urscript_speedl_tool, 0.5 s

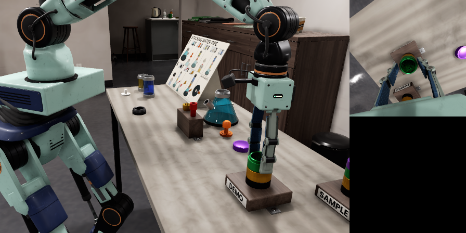R 192 313 586, 0 100 -1, -9 1 100, 64. Base. Camera 1192, 0 35 94, 100 -1 0

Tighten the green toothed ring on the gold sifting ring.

speedl(in_tool([-0.001, 0.000, 0.000, 0.00, -0.01, -1.97]), a=5)
rq_move(137)
set_base([0.000, 0.000, 0.000])
